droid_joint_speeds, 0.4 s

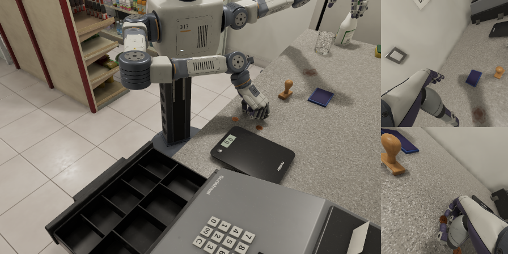R joints 92 19 -93 104 -121 67 -117, 526 69 -5, 1 0 -100, 86 51 1, 10, tips 17 29 106, 18 64 107, 6 44 71, -10 40 63, -21 39 57. L joints 3 98 45 99 99 -100 15, 397 483 294, 0 0 -100, -100 0 0, 96, tips 15 12 123, 21 -106 124, 4 -106 125, -13 -107 122, -28 -104 102. Torso joints 603. Base. Camera 1129 -456 626, -68 31 -67, 39 92 2

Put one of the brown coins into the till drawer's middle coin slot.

[0.09, 0.00, 0.07, 0.00, 0.12, 0.06, -0.04, 1.00, 0.000, 0.000, 0.000, 0.000, 0.000, 0.000, 0.000, 0.000, -0.012, 0.000, 0.000, -0.011, -0.002, 0.004, -0.008, 0.00, 0.00, 0.00, 0.00, 0.00, 0.00, 0.00, 0.00, 0.000, 0.000, 0.000, 0.000, 0.000, 0.000, 0.000, 0.000, 0.000, 0.000, 0.000, 0.000, 0.000, 0.000, 0.000, 0.000, 0.000, 0.000, 0.000]
